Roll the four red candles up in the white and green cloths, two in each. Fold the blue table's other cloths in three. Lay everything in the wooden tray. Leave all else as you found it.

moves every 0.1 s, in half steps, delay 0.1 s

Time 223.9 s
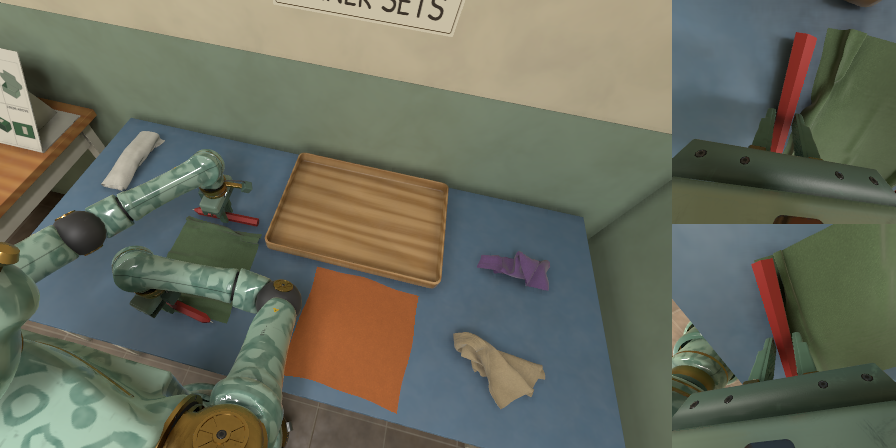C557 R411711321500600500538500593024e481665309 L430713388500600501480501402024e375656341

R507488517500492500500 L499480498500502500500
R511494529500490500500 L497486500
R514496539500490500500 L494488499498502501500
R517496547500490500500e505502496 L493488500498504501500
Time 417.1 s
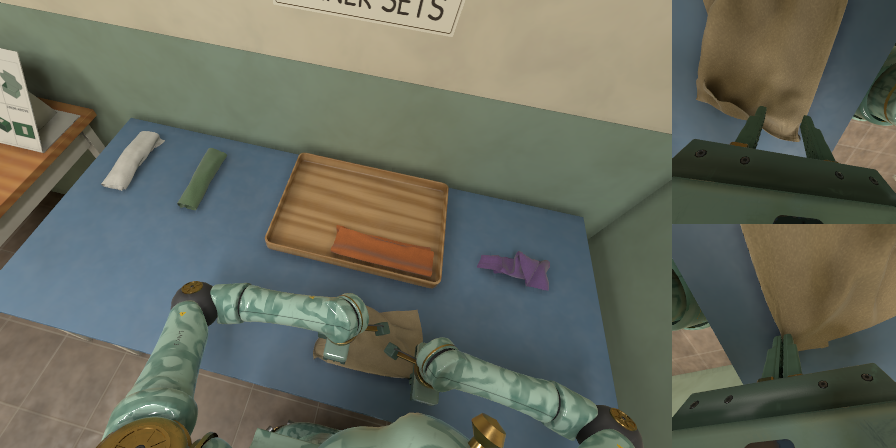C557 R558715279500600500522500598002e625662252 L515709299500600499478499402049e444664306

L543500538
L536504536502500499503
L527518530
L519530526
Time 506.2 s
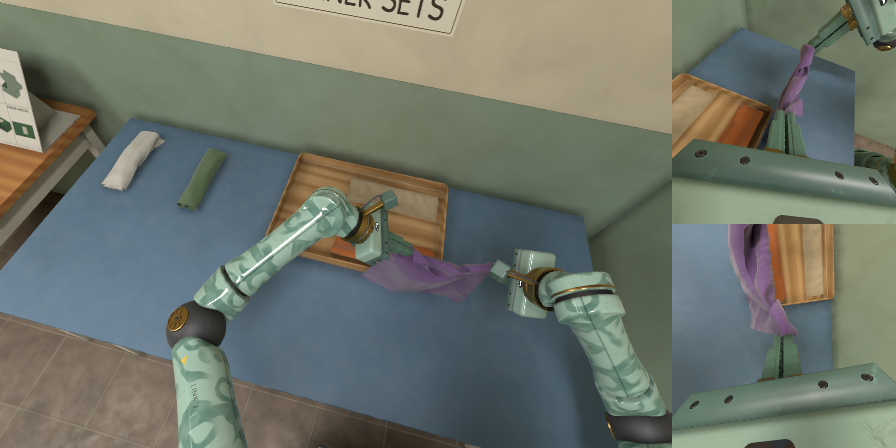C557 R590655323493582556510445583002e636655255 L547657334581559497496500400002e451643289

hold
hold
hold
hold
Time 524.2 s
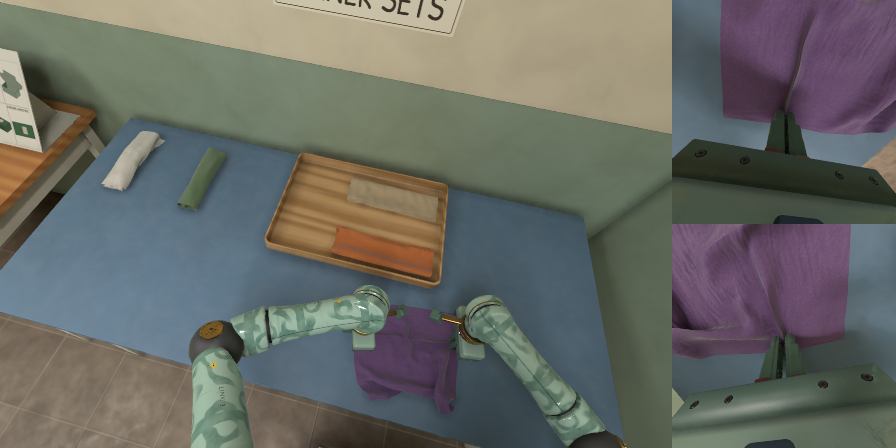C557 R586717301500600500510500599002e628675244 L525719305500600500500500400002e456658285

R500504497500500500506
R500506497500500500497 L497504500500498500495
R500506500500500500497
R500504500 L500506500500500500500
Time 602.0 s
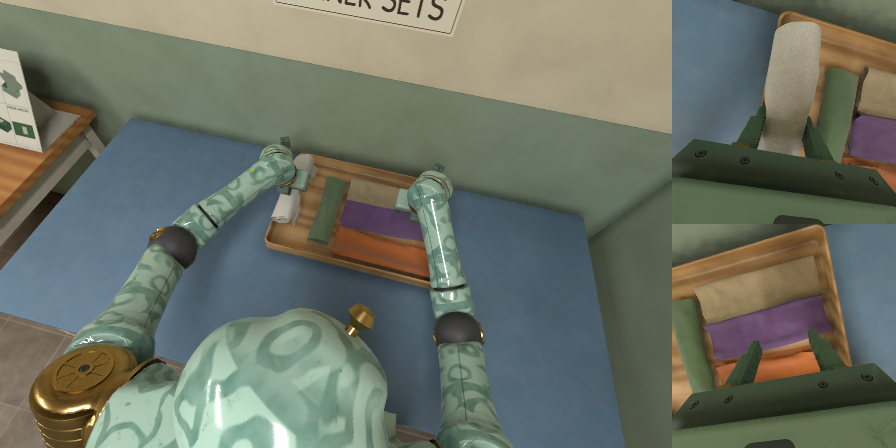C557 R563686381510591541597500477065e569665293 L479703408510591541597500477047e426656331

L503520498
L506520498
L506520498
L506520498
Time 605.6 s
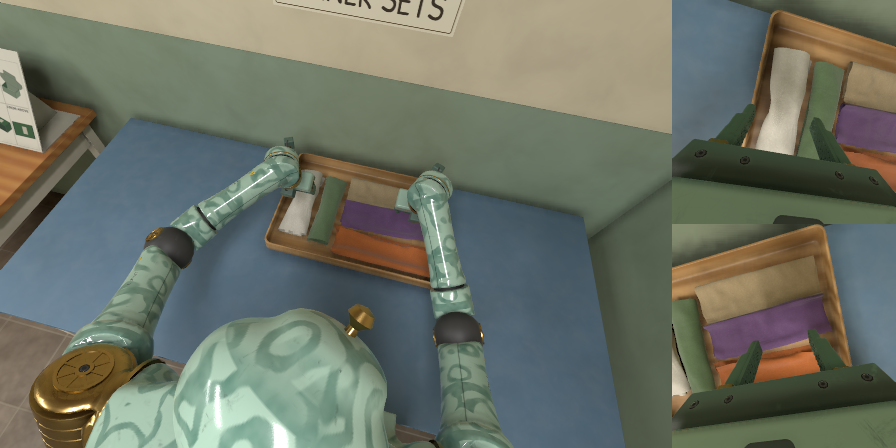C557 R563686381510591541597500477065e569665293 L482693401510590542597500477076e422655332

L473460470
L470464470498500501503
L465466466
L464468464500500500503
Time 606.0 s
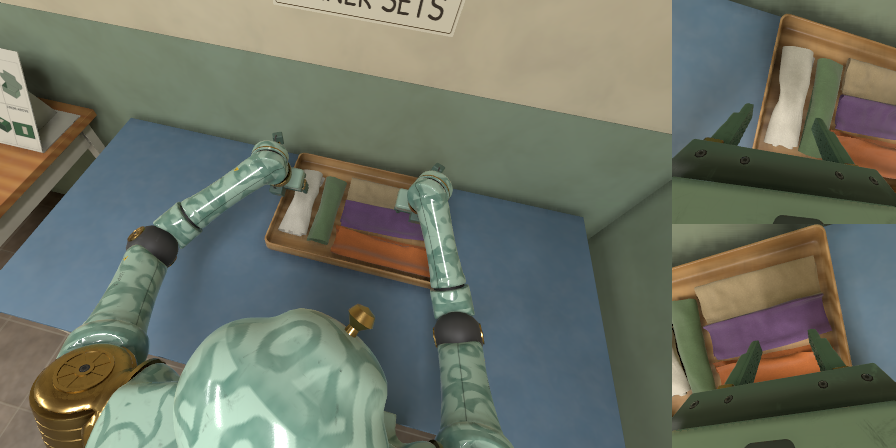C557 R563686381510591541597500477065e569665293 L476686396510590542597500477082e416654331

L459472461
L453474460498500501503
L449478458
L449482458
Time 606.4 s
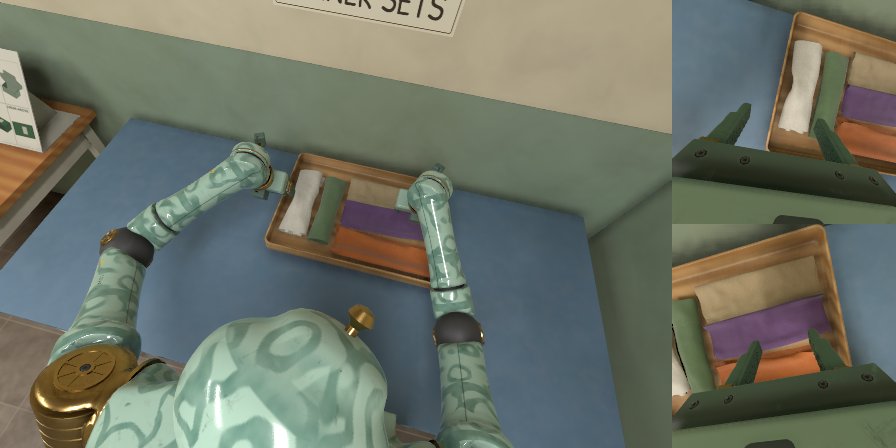C557 R563686381510591541597500477065e569665293 L467680388509590542597500478088e406653329

L457488465
L468494474
L484498485
hold
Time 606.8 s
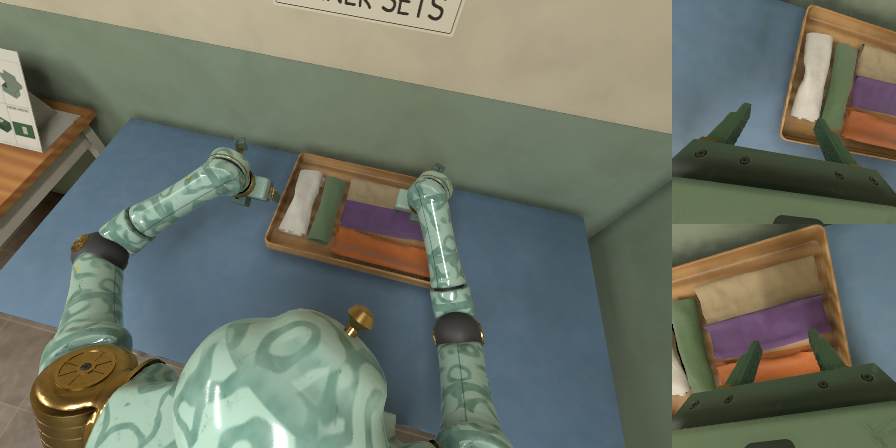C557 R563686381510591541597500477065e569665293 L459677381510590542597500478088e394651324

L499500498
hold
R500498497500500500503
R507494485
R513488471500500500506
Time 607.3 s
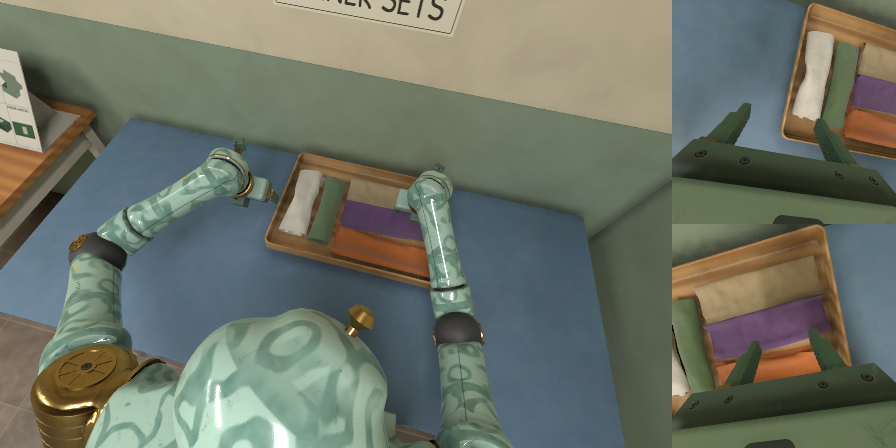C557 R563686381510591541597500477068e570666293 L459677381509590542597500478088e394651324

R520480453
R526474441500500500506
R530474433
R530474433498500501507
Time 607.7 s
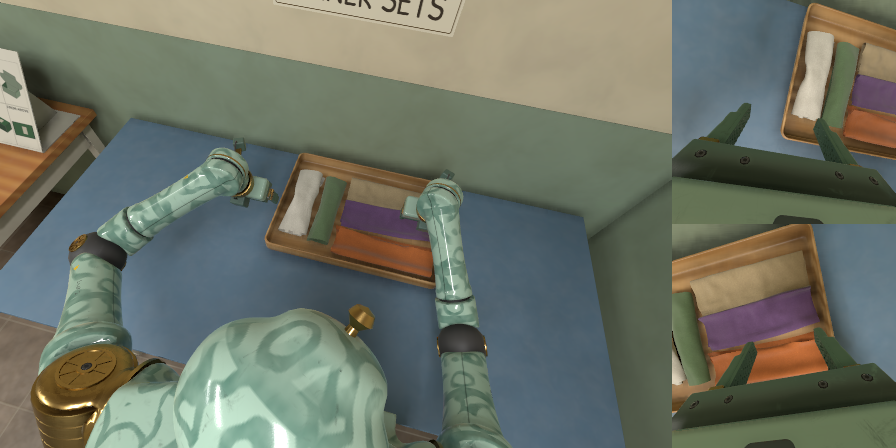C557 R566682372510590542597500477080e572670288 L459677381509591541597500478088e394651324

R531474435e531516468
R529474439500500500503e557502466
R525478449e568488470
R519484461e559482476
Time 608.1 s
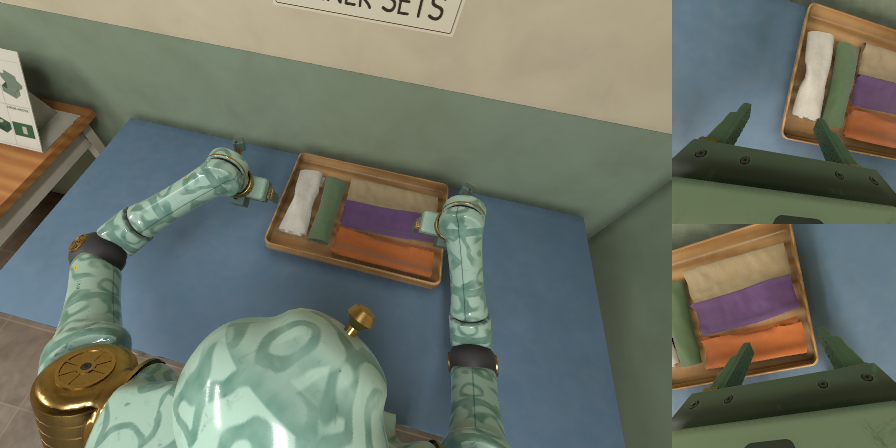C557 R573676356510590542597500477090e583673279 L459677381509591541597500478088e394651324

R509492478e537486486
hold
hold
hold
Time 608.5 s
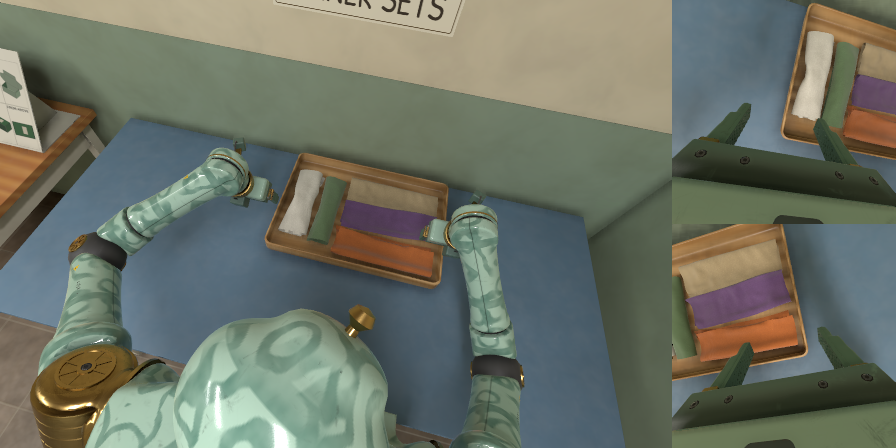C557 R574675353510591541597500478090e587671277 L459677381509591541597500478088e394651324

hold
hold
hold
hold
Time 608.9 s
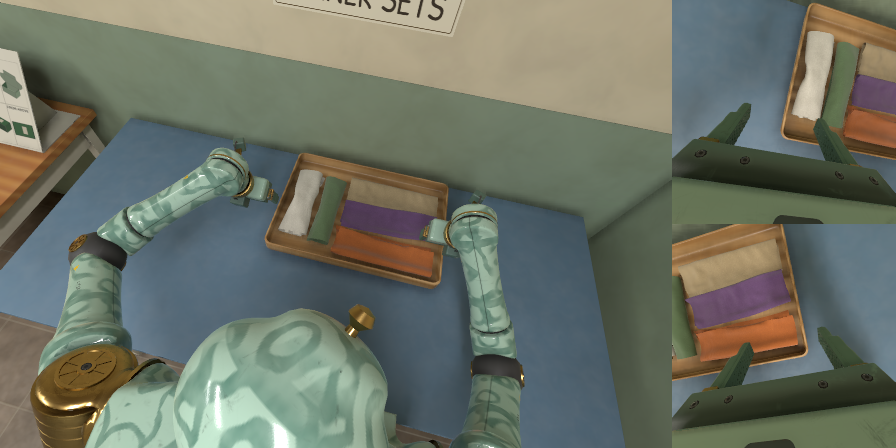C557 R574675353510591541597500478090e587671277 L459677381509591541597500478088e394651324

hold
hold
hold
hold
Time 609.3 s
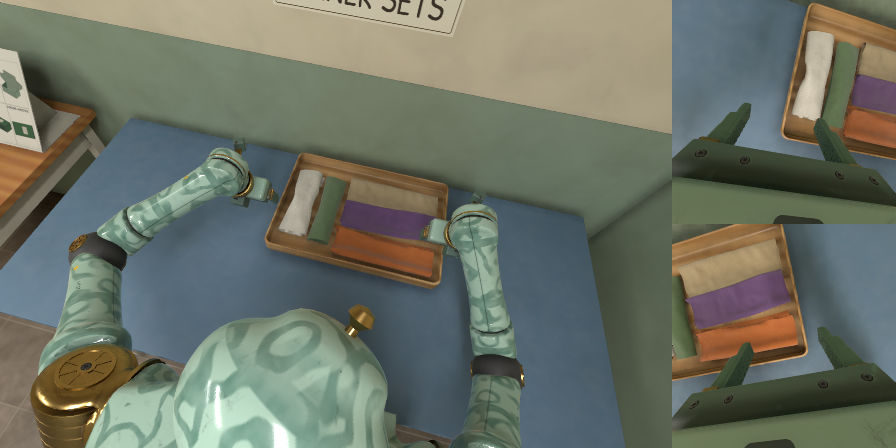C557 R574675353510591541597500478090e587671277 L459677381509591541597500478088e394651324

done
